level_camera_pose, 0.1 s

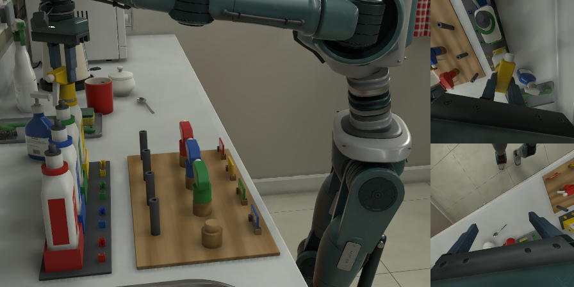R 6 251 1557, 0 100 0, -14 0 -99, 110. L -319 333 1181, 0 100 0, -93 0 37, 23. Base. Camera 569, 0 38 92, 100 0 0
R501563639500600500486500401110 L420583545500600500407500537023 B500500500

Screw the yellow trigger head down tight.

L420583545500600500434500575018
